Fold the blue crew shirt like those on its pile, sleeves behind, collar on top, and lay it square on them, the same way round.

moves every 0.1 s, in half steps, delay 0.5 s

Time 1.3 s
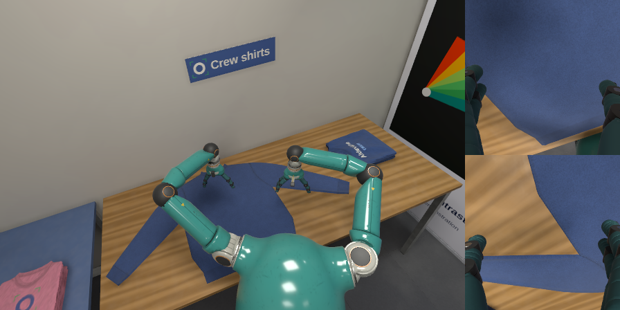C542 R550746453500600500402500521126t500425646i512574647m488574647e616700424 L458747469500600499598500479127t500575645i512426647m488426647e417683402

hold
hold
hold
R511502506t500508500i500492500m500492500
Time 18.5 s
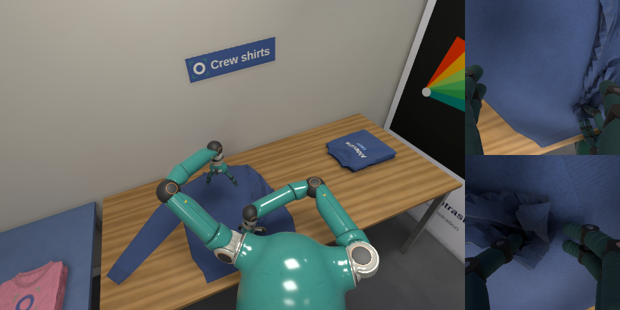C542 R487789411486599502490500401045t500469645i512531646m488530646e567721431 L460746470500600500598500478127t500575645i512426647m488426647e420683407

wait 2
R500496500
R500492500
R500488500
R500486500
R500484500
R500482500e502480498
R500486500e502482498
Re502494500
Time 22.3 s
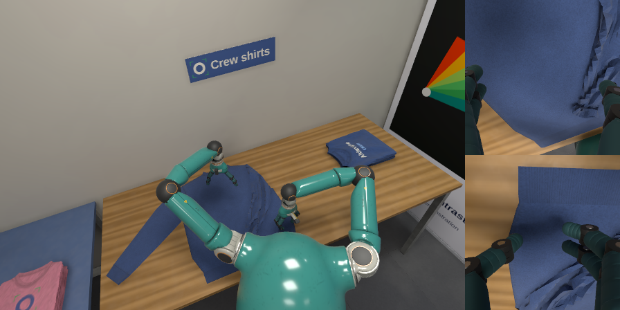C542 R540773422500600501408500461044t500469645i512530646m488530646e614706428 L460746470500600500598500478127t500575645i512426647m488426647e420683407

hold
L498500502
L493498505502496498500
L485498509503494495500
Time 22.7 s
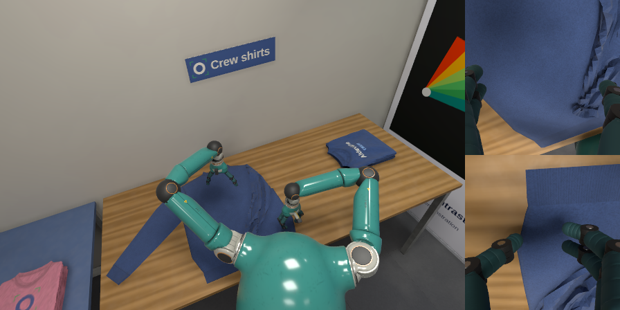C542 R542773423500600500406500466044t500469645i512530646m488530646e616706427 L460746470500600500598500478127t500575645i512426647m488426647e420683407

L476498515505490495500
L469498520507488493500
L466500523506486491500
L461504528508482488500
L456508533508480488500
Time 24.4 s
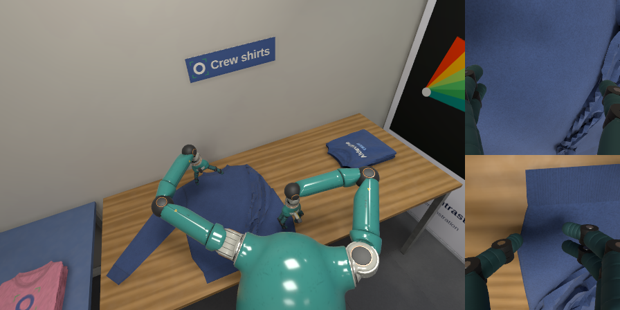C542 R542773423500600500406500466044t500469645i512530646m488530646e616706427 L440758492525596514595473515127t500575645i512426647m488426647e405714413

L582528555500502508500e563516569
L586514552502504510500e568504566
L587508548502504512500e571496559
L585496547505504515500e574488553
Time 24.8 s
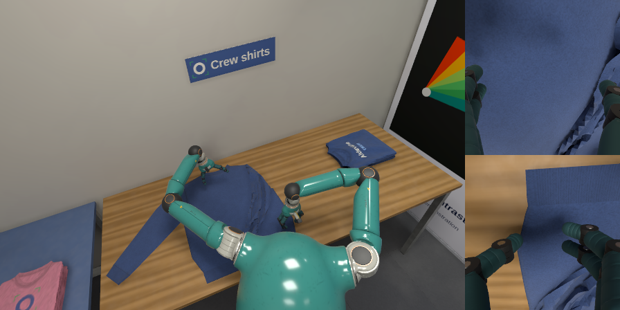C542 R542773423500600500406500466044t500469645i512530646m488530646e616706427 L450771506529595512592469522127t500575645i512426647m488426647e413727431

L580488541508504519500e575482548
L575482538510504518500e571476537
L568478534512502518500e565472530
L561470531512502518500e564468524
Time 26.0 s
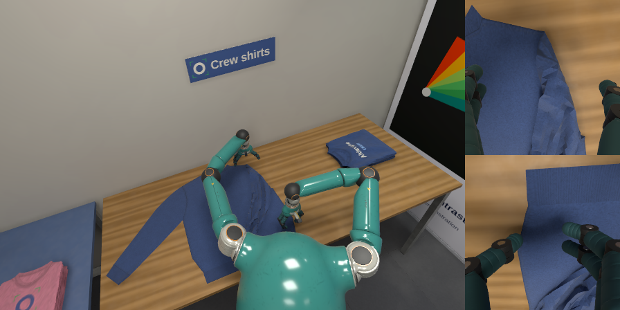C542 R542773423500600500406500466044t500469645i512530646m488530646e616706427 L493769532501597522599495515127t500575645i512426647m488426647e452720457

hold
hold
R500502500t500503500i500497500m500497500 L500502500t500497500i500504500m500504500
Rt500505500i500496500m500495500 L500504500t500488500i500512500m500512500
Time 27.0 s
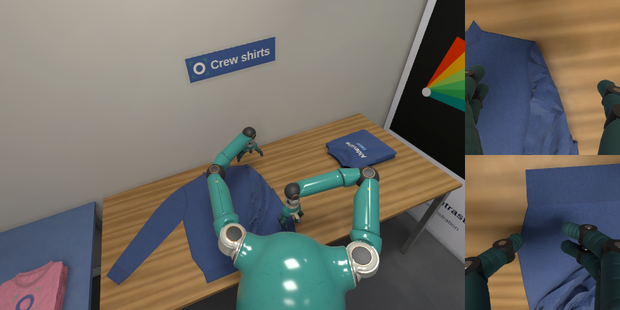C542 R542773423500600500406500466040t500471645i512528646m488528646e616706427 L498765534496596527599500515124t500571646i512431647m488431647e458717458

R500508502i500501501m500501501 L500512502t500493500i500511500m500511500
R502508500i500502501 L500512502500498502500t500492500i500511500m500511500
R502508500 L500512502500498502500t500491500i500512500m500512500
R500508500 L500512502500498502500t500491500i500512500m500512500
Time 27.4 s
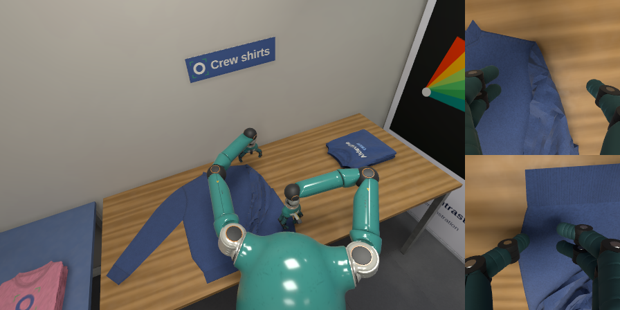C542 R542775423500600500406500466029t500477644i512523646m488523646e616707428 L498767535495596527599501515097t500559646i512445647m488445647e458718458

R500508500 L500512500t500491500i500512500m500512500
R500508500 L500512500500498502500t500492500i500512500m500512500
R502508502 L500512502t500489500i500511500m500511500
R502508502 L502512502500498502500t500488500i500506500m500506500
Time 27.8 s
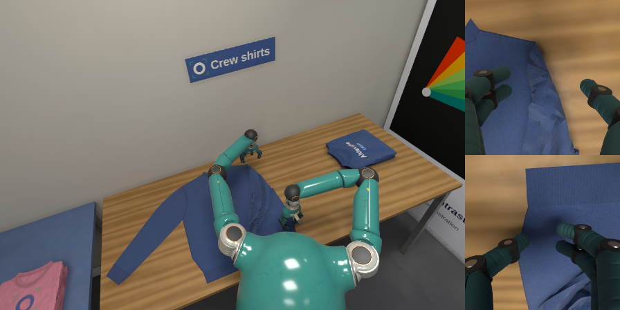C542 R542776423500600500406500466030t500476645i512523647m488523647e616708428 L498769535493596528599502517077t500551646i512458647m488458647e459719458

R502508500 L502512502t500488500i500505500m500505500
R500508500 L502512502500498502500t500487500
R500508500 L500512502t500492498i500508498m500508498
R500508500 L500512502t500496500i500501500m500501500
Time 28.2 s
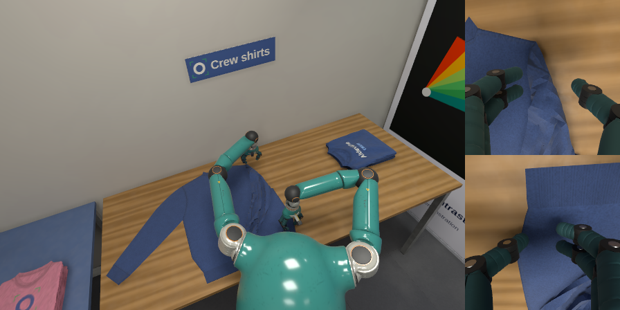C542 R542778423500600500406500466031t500476645i512523647m488523647e616709428 L498772535491596528598504518053t500541646i512472647m488472647e460720459

R502508500 L500512502500498502500t500498500i500499500m500499500
R502508502 L500512502
R502508502 L500512502500498502500
R500508500 L500512502500498502500
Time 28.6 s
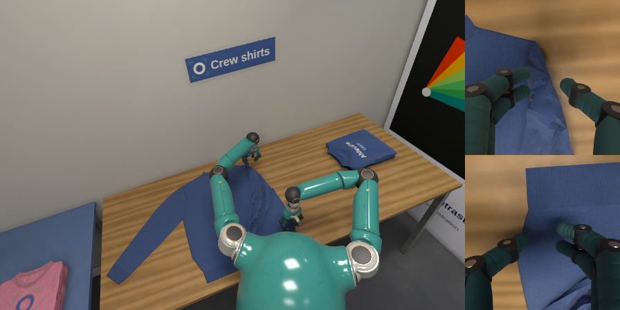C542 R543780423500600500406500466031t500476645i512523647m488523647e616710428 L498775536490596528598505519032t500527646i512479647m488479647e461721459

R500508500 L502512502
R500508500 L500512502500498502500
R500506500 L500512502
R502506500 L500512502500498502500
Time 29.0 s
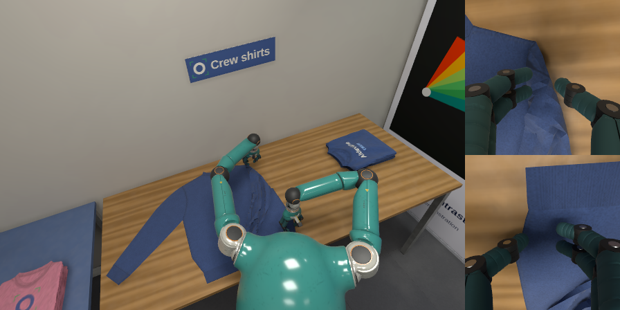C542 R543782423500600500406500466031t500476645i512523647m488523647e617711429 L499777536488595528598506520025t500522646i512480647m488480647e462722459

R502508500 L500510502
R502508502 L502510502500500502500
R500508500 L502512500500498502500
R500508500 L502512500500498502500
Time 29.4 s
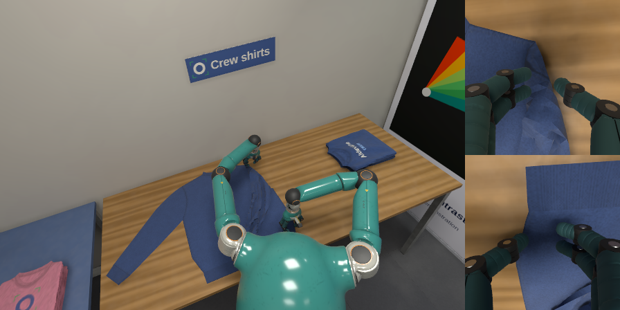C542 R543783424500600500406500466031t500476645i512523647m488523647e617712429 L499780537487595528597507522026t500522646i512480647m488480647e463723460

R500508500 L500510502
R502506502 L500510502500498502500
R502504502 L500508502
R500504500 L500506500
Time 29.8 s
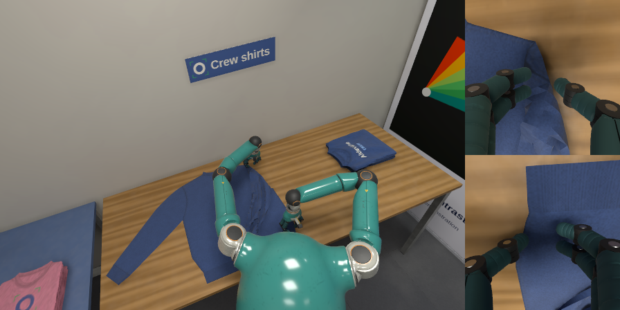C542 R543785424500600500406500466031t500476645i512523647m488523647e617713429 L499782537485595528597508522026t500522646i512480647m488480647e464725460

R500510500 L500510500
R500516500e496500501 L500518500
R500516500e494500501 L500520500
R500514500e500508502 L500516500
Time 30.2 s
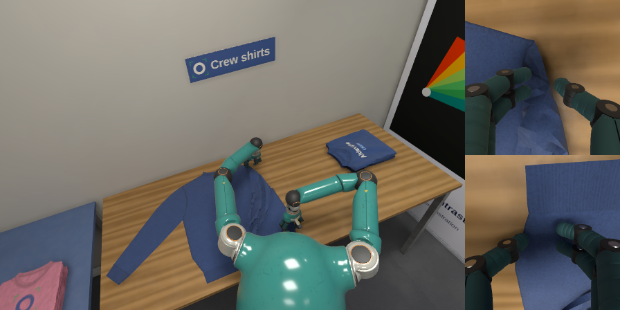C542 R544786424500600500406500466031t500476645i512523647m488523647e617714429 L499785537484595528597510524026t500522646i512480647m488480647e465726460

R500512500e500510502 L500518500
R500508500 L500510502
R500508500 L500512500
R500508500 L500512498
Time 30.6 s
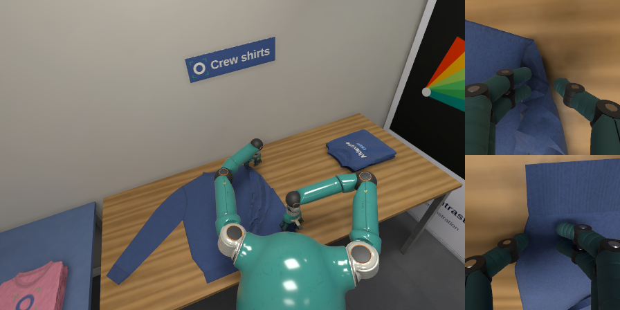C542 R544789424500600500406500466031t500476645i512523647m488523647e617715429 L499787537483595528597510524026t500522646i512480647m488480647e466727460

hold
L500502500
Rm500501500
hold
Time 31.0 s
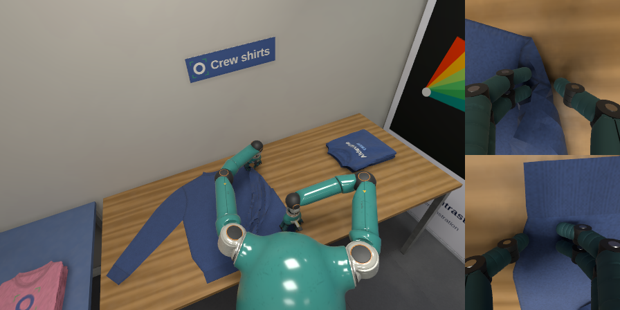C542 R544791424500600500406500466031t500476645i512523647m488523647e616716430 L499790537483595528597510524026t500522646i512480647m488480647e466728460

Rt500504500i500496500m500496500 Lt500495500i500504500m500504500
R498504500i500495500m500495500 L498504500t500494500i500505500m500505500
R498506498t500504500 L496506499t500494500i500505500m500505500
R498506498t500504500i500495500m500495500 L496506499t500494500i500505500m500505500
R498506498t500504500i500495500m500495500 L496506501t500494500i500505500m500505500
R496504499t500504500 L498506500t500494500i500505500m500505500
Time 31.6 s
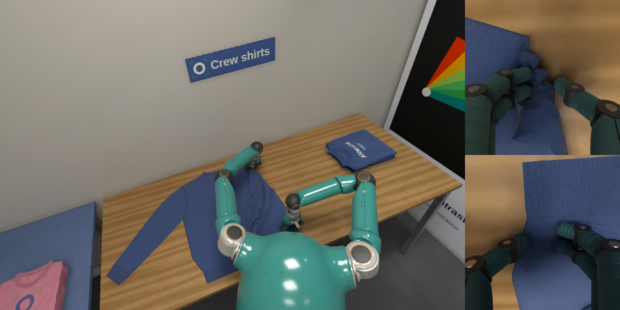C542 R544792424500600500406500466030t500476645i512523647m488523646e616717430 L499792537483595528597510524026t500522646i512480647m488480647e466729460

R496504499t500504500i500496500m500496500 L496506499t500494500i500505500
Rt500504500i500496500m500496500 L496506499t500494500i500506500m500502500
R498504498t500504500i500496500m500496500 L496506499t500494499m500499500
R496504499t500505500m500496500 L496506499t500494499i500506499
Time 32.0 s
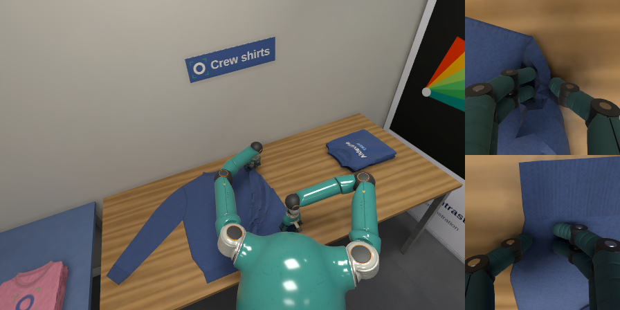C542 R543792423499600500406500466022t500480645i512519646m488518646e616717430 L498792537483595528597510524014t500515646i512485647m488484646e465729460

R496504499t500504500i500496500m500496500 Lt500494500i500506500
R496504499t500505500i500497501m500497501 Li500506500
Rt500505500i500497501m500497501 L498504500i500505500
Rt500505500i500497501m500496501 Lt500492496i500506497m500504499
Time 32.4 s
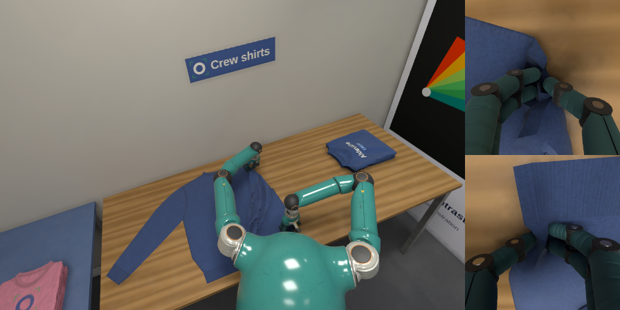C542 R542792423499600500406500466013t500484645i512514646m488514646e615717431 L497792537483595528597510524003t500509646i512490647m488487646e464729460

R500504500t500506499i500496500m500496500 Lt500480488i500515492m500514496
Rt500507499i500495500m500495500 Lt500470479i500523486m500522490
Rt500502499i500495500m500494500 L498504500t500470477i500524485m500524489
Ri500497500m500499500 Li500522486
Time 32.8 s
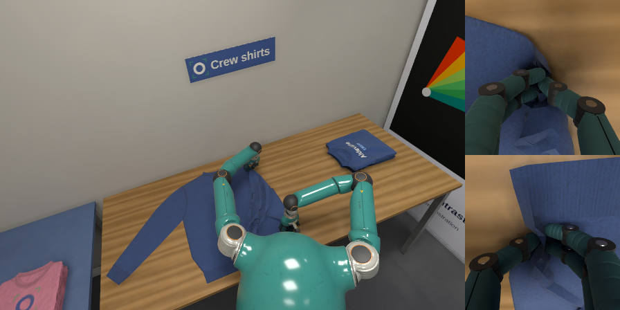C542 R541792423500600500406500466003t500489646i512509646m488509646e613717431 L497792537483595528597510524000t500503647i512496648m488487645e463729460

Rt500516492i500490495m500489495 Lt500472479
Rt500528484i500481490m500481489 Li500519488
Rt500536476i500475485m500474484
Rm500475485
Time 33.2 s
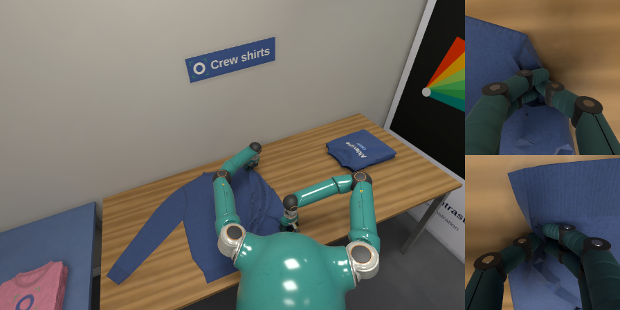C542 R540792423500600500406500466000t500491647i512508647m488508647e613717431 L497792537483595528597510524000t500500645i512500646m488489645e463729460

Rt500534477
hold
hold
R498500500 L500498500
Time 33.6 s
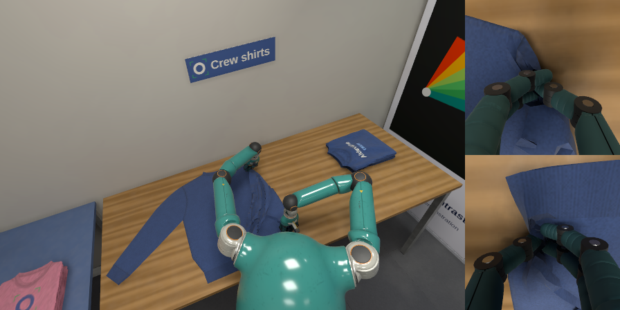C542 R540792423500600500406500466000t500492646i512505646m488505646e613717431 L497792537483595528597510524000t500498644i512503644m488490645e463729460

R496492499 L498492500
R493482497 L494484501
R489474494 L492478500
R486470491 L489472498500500498500
R484468491 L485470497
R480466490 L483470497499498496500
R478466490 L481470496499498494500
R477468488 L479472496499498494500
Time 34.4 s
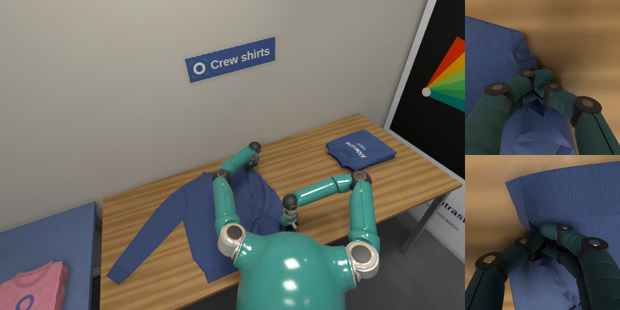C542 R540790422500600500406500466000t500493646i512505646m488505646e612716431 L496790537483595528597510524000t500498644i512503644m488490645e462728460

R475472487 L476474494499498496500
R473476487500500498500 L476478492499498494500
R471478487501500496500 L474482493499498494500
R469482488 L474488491499498494500
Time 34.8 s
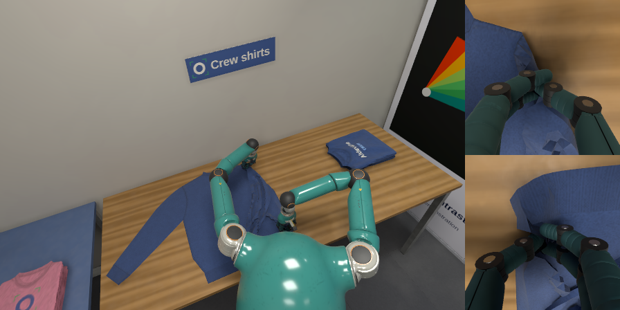C542 R536783420500600500406500466000t500493646i512505646m488505646e609712431 L493784536485595528597508525000t500498644i512503644m488490645e459725459

R471486489502500498500 L474492493499498494500
R480492492 L480494494
R487496494 L487496496500500498500
R493498497 L493498497
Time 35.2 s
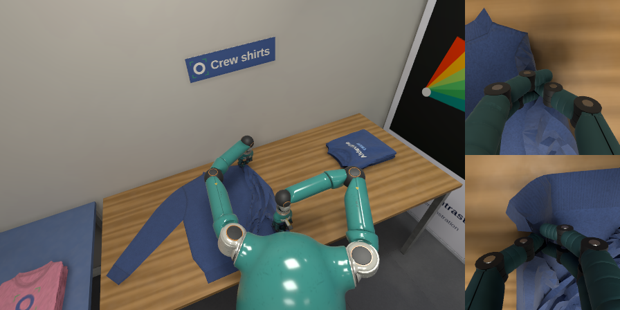C542 R531777418500600500406500466000t500493646i512505646m488505646e603708431 L488778535488596527596504526000t500498644i512503644m488490645e453723457

hold
L500500500
R500500498500500498500
Re493492497
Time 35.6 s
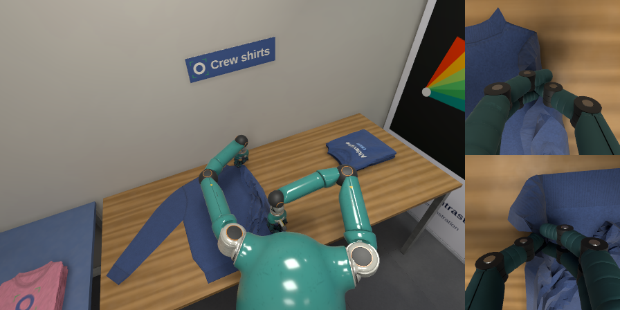C542 R525774416503600501406503466000t500493646i512505646m488505646e596706432 L483776533492596526596501527000t500498644i512503644m488490645e448722455

hold
hold
hold
hold
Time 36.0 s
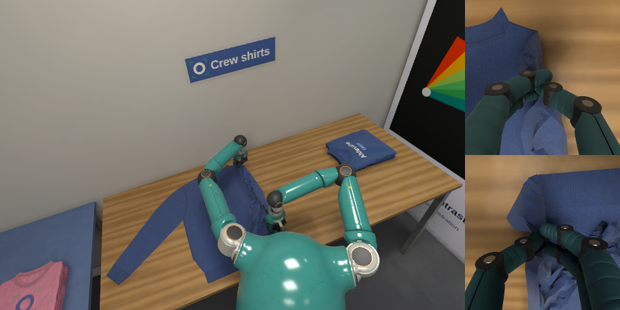C542 R524774415503600501406503466000t500493646i512505646m488505646e595705432 L482776533492596526596500527000t500498644i512503644m488490645e447721455

hold
hold
hold
R496502499 L496502499502498498500
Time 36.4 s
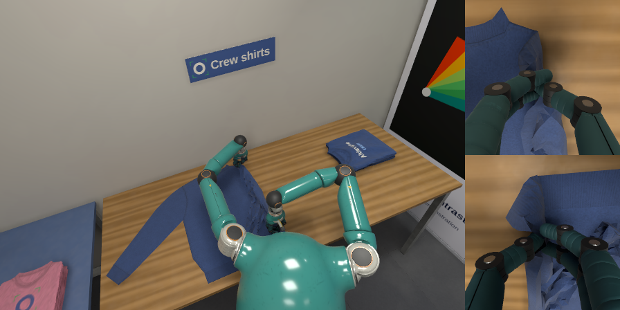C542 R524774415504600501406504466000t500493646i512505646m488505646e594704431 L482776533492596526596500527000t500498644i512503644m488490645e447722455

R489502496502500500500 L489502496
R480504494502500498500 L483502495499500496500
R474508491 L480504494499500494500t500474480
R469512490502500498500 L476510492498498492500
R469514488501500496500 L474512491498498492500
R469516488501500496500 L474514491498498490500
R469518488501500496500 L476516491498498490500
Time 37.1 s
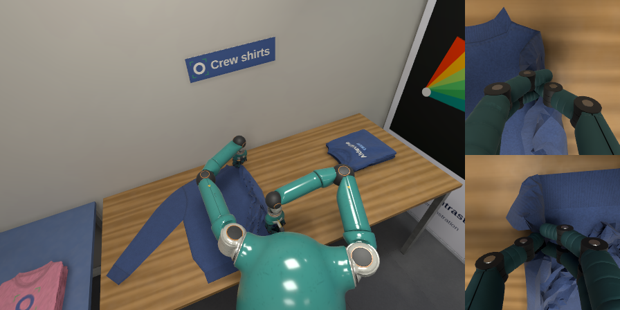C542 R523774415504600502406504466000t500493646i512505646m488505646e593704431 L481776532493596527596499528000t500498644i512503644m488490645e445722454

R471522489501500496500 L478518492498498490500
R474526491503500495500 L480522492500500490500
R474528491503500495500 L480524492500500490500
R476528492 L482524493500500490500
